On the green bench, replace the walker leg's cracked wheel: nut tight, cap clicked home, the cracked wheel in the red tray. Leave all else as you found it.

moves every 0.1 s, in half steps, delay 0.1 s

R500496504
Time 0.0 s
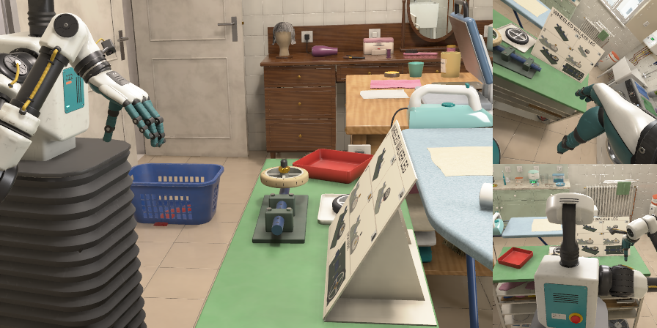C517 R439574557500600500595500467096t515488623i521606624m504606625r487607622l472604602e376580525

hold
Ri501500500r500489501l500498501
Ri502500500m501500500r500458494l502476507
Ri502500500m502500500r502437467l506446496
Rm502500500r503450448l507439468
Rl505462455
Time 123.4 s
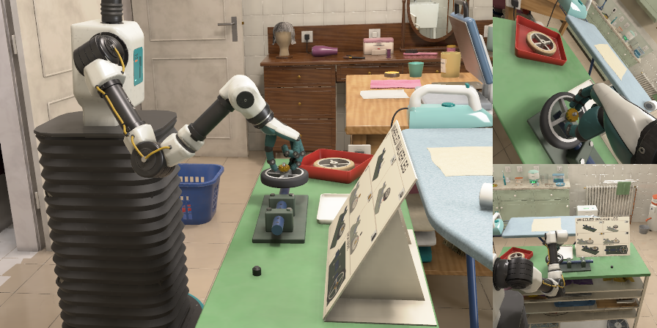C517 R518619644500600498588501548029t515524624i524568625m507567626r490541565l479539559e434609650

R500494500503462499500t500503500i500495500m500499499
R497496501502516501500t500499500i500499500m500498499
R495498501500566500500t500506499i499497499m500496499
R496498502500594500500t501512497i499494498m499492498r500500497l500500498
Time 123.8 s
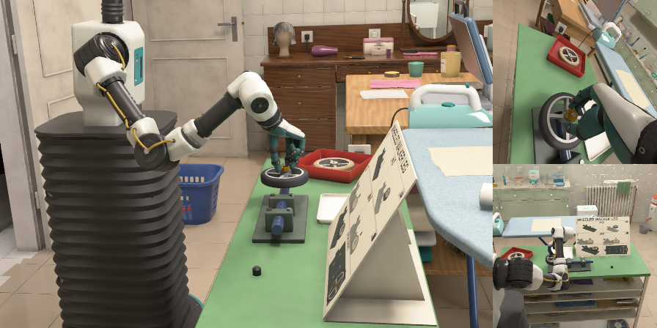C517 R518618644500600499580500560025t515525624i524565626m507566626r490541565l479539559e434610650

R496496502500600500500t501516495i498491497m499490496l501500497
R499498502500602500500t501514496
R499496502500602500500t501514496i498491497m500489495r500500497l501501497
R496496502498604499500m500490496
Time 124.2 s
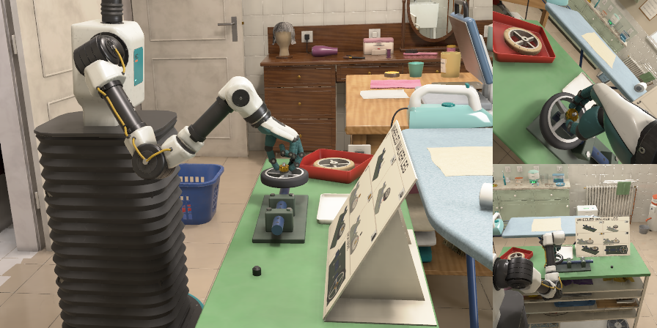C517 R518619644500600500600500500021t515528623i524564625m506565625r491541563l479539557e433616661

R496496502497604501500r499500497l500500498
R496496502499606502500i499491498r499500497l500500498
R498496503499606502500
R497496505498606503500
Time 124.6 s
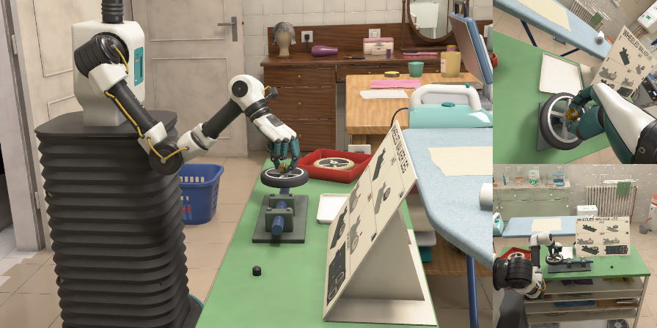C517 R518618644501600501564500423021t515528624i524564625m506564625r490540559l479540554e443616687

R497496505500606504500r500501498l500501498
R497496505499596502500t500509498i499494498m500493498r500501499l500501499
R497496505499562502500t500502500i500499500m500498500r500500501l500500501
R497496505499514502500t500499500i500502500m500502500r500499501l500499501
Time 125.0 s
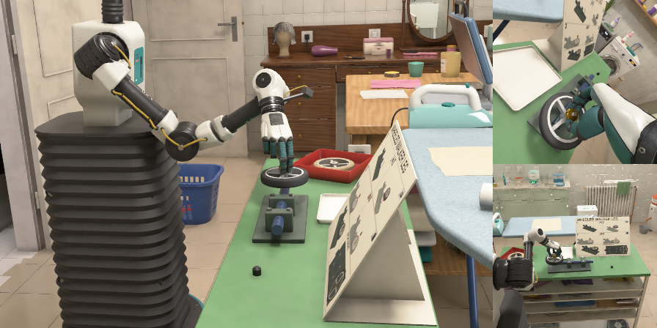C517 R518618644501600499498499400021t515528624i525564625m507565626r490541557l478541552e452608691

R497496505502454501500t500497500i500504500m500503500
R496498502502410501500t500493500i499508500m500508500r500500501l501500501
R497496501500392500500t500492500i499509499m500509499r500500503l501499502
R500496500497390501500t500495500r500499504l501498503
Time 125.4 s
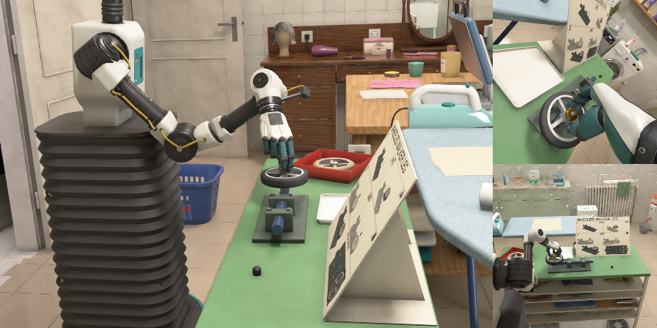C517 R518619644500600500537500407033t515523624i524571626m507571626r490540559l479540554e444615689

R500496500498390499500i500502500m500502500
R500496500500394500500r500500502l500500502
R499496502500396500500m500499500r500500502
R499496502500398500500t500504501i500495500m500495500r500501504l500501503
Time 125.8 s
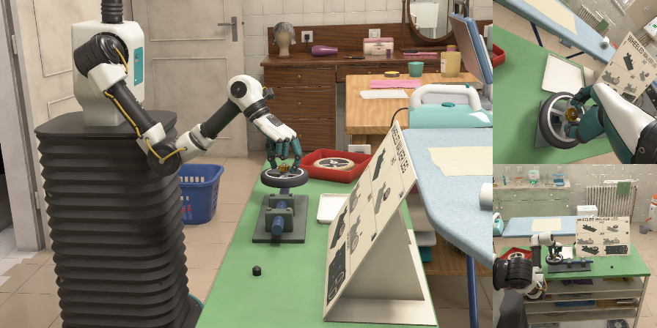C517 R518618644500600499592500461040t515520624i524575625m506575625r490539563l479538557e436618671

R499496502502398501500i500495500m500495500
R499496502502398501500t500504500i500494500m500495500
R499496502503396499500t500505500i500495500m500495500
R501496503503396499500t499505500i500494500m500495500
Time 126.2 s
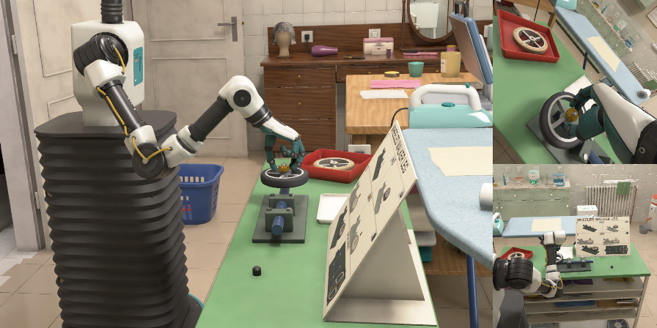C517 R518619644500600498593501536030t516524624i524569626m506569625r490540566l479539559e433611651

R500494500503428499500i500494500m500495500
R500494500503476499500i500494500m500500499
R497496501502534501500t500504499i499498499m500499499
R496496502502578501500t501511497i499495498m500496498r500500498l500500499
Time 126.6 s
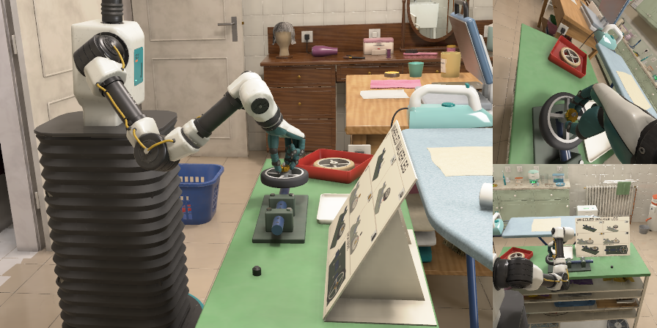C517 R518618644500600499574500567025t515526625i525565626m506566625r490540566l479539559e435608648

R496496502500598500500t502516495i498492497m499492498r500500497l501500497
R497496501500602500500t502517495i498491497m499491497
R499496502500602500500i498490497m499490497r500500497l501501497
R498496503498600499500m500491497r500500497
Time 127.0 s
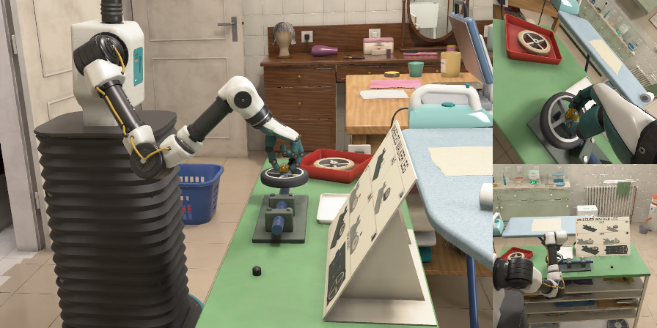C517 R518619644500600501599500512021t515529624i524565625m506565625r490540563l479539557e432615658

R498496503497602501500l500500498
R498496503499604502500r500500497l500500498
R498496503499606502500
R498496503499606502500r500501497l500501498
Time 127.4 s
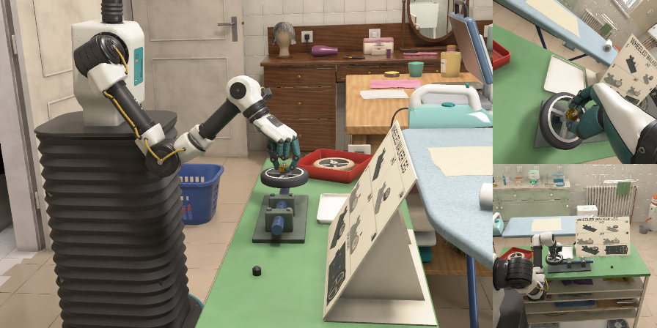C517 R518619644501600501574500433021t515529624i524565625m506565625r490540560l479540554e441617684

R498496503499608502500
R498496503499606502500
R497496505499584502500t501508498i499495499m500496499
R498496503499550502500t499500500i500499500m500499500r500499501l500500501
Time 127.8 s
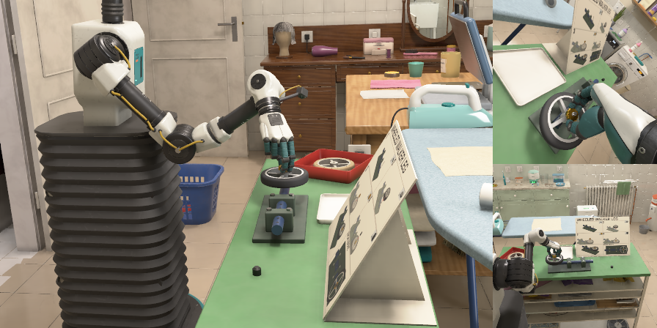C517 R518619644501600500506500400021t515529624i524565625m506565625r490541558l479540552e451609691

R498496503501520503500t500498500i500502500m500502500
Rt500496500i500504500m500504500
R498496503500500500500t500492500i499509500m500508500r500500502l500500501
Ri499509499m500507500l500500502
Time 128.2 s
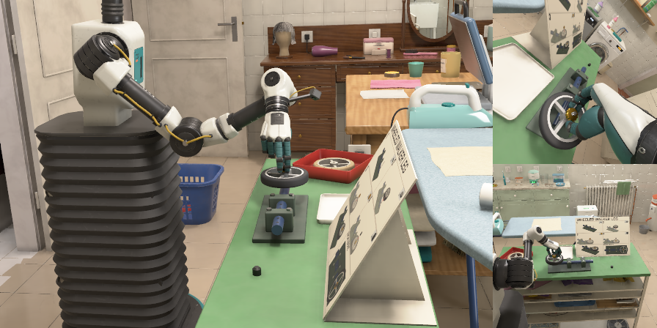C517 R518619644500600500491500400026t515526624i524568626m506567625r490540559l478540553e453608691

Ri500505500r500501504
Ri500501500r500501504
R499496502500476500500i500499500r500500504l500500502
R497496501500432500500
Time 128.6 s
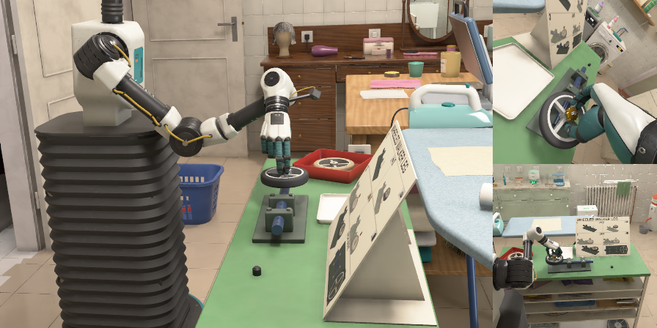C517 R518619644500600500493500400040t515520624i524575626m506574625r490541563l478540555e452609691

R496496500500400500500r500500502
R496496500500390500500l500500502
R497496501500390500500
R500496500498392499500l501499502
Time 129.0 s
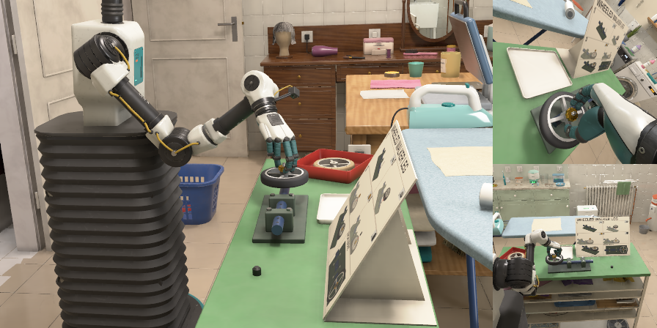C517 R518619644500600500552500415040t515519624i524574625m506574625r491541565l478540557e444615688

R500496500501394498500
R499496502501396498500
R499496502500398500500t500505500i500495500m500495500
R499496502502398501500
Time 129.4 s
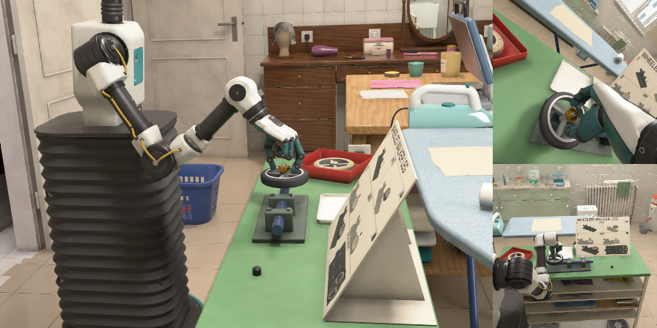C517 R518619644500600499599500486040t515519624i524574625m506574625r491541566l479539559e433617664

R499496502502398501500t500505500i500495500m500495500
R499496502503396499500t500504500i500495500m500495500
R499494502503400499500t500504500i500495500m500495500
R498494499503442499500t500504500i500495500m500495500
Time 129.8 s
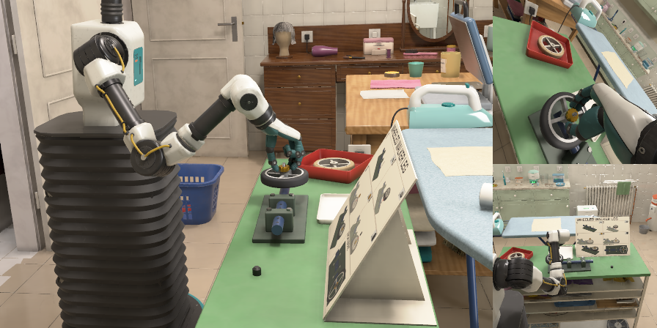C517 R518619644500600499581501559027t515525624i524567625m506567626r491541566l479539559e436607649

R499496502503492499500t500499500i500495500m500494500
R496498502502548501500t500501500i500499500m500499500
R496498502499588502500t501509498i499497499m500497498r500500499
R496498500500602500500t502516496i499495498m500494497r499500497l500500497
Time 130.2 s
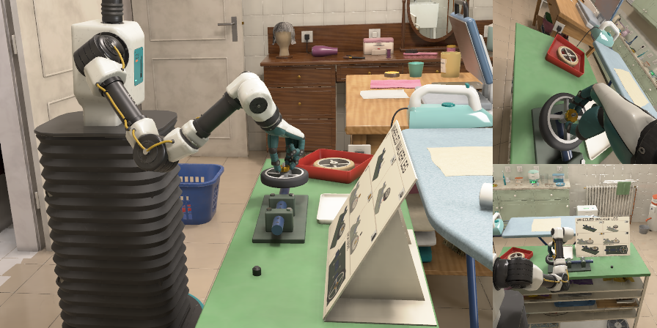C517 R518619644500600500585500553025t515525625i524565626m506566626r491541566l479539559e433611651

R497498501500602500500t502517495i499492497m500490496
R499496502500604500500i499491497r500500497
R498496503498602499500t501515496i498490497m499489496r500500497l501501498
R498496503497604501500l501501498
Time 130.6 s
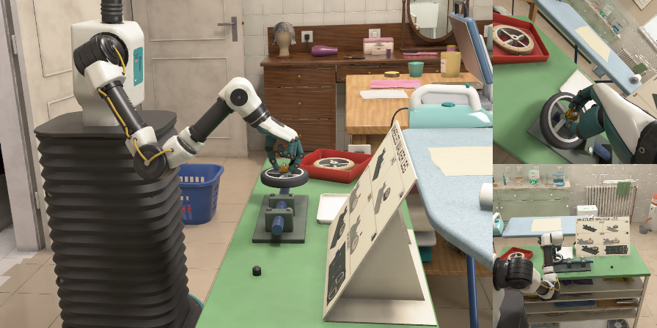C517 R518619644501600501598500479021t515529624i525564625m507565626r490541562l479539556e435618670

R498496503499606502500r500500497l501501498
R496496502499606502500l500500498
R496496502499606502500r500501497l500500498
R497496505499608502500
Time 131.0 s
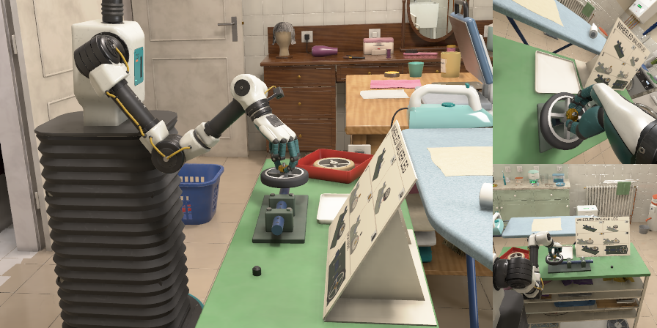C517 R518619644501600501555500417021t516529624i524565625m506565626r490541559l479540553e444615688

R497496505499604502500t500513496i499492498m500492497l500500499
R497496505499574502500t500505499i499497499m500497499r500499500
R498496503501538503500t500499500i500501500m500501500r500499501l500500501
R498496503501478503500t500497500i500503500m500503500
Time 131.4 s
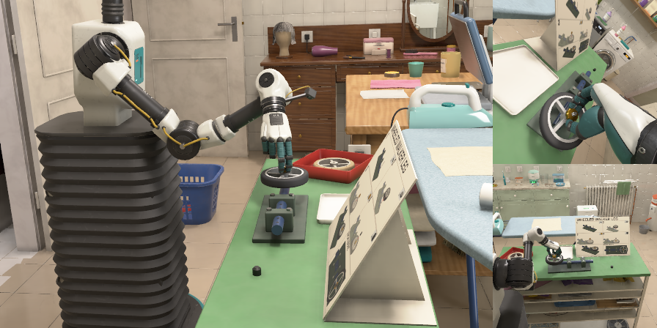C517 R518619644501600499495499400022t516528624i524565625m506565626r490541558l478540552e452608691

R496496502501422503500t500495500i500504500m500504500r500500501
R496496502500396500500t500491500i499508500m500509500r500500502l500500502
R497496501500390500500t500494500i499508499m500508499l500500503
R500498500500390500500i499505500m500504499r500500502l500500503
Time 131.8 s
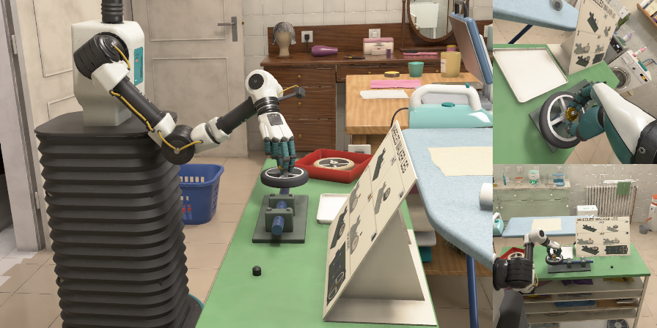C517 R518619644500600500548500412036t516521624i524572625m506573626r490540560l478540554e443616687

R500498500498390499500i500501500r500500502l500500503
R500496500500394500500i500499500m501499500r500500502
R499494502500398500500r500500502
R499496502503398499500t500505500i500496500m500496500r500500504l501499502
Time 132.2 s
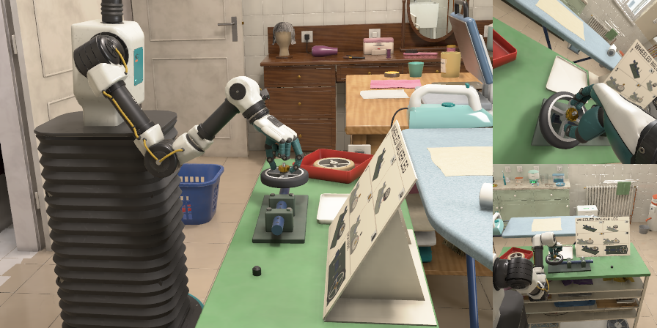C517 R518619644500600499596500473040t515520624i524575625m506574625r490540562l478540558e434618668

R501496503503398499500m500495500
R499496502502396501500i500496500
R499496502502394501500t499503500i500496500m500495500
R500494500503408499500t499503500i500496500m500495500
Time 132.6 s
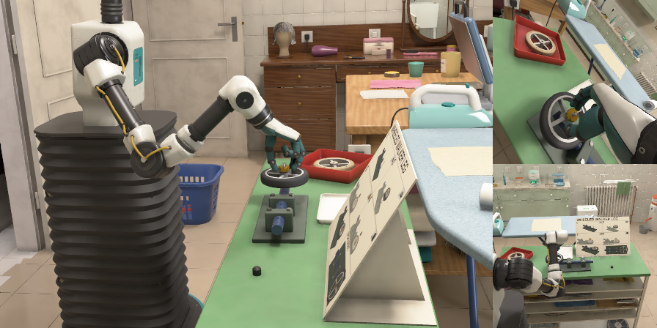C517 R518619644500600498588501547030t516524624i524570625m506569625r490540566l479539559e434609650

Rt500503500i500496500m500495500
R499496502503512499500t500504500i500496500m500495500
R496498502502562501500t500499500i500496500m500498500
R496498502500592500500t500501500i500501500m500499500
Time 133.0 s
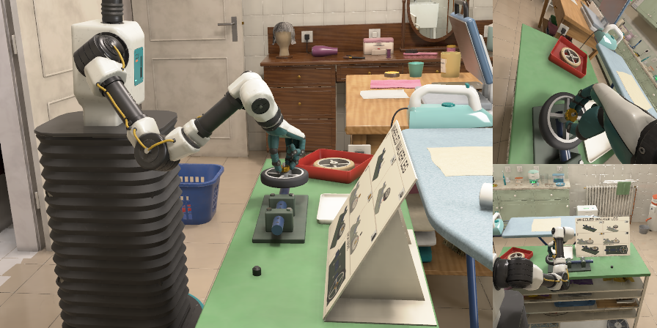C517 R518619644500600500574500567024t515526624i524566625m506565625r490540566l479539559e436607648

R496498502500604500500t502507498i500498499m500496498r500500499
R496496502500604500500t502513497i499495498m500493497r500500497l500500497
R498496503500604500500t502517495i499492498m499490496
R498496503500604500500r500500497l501500497
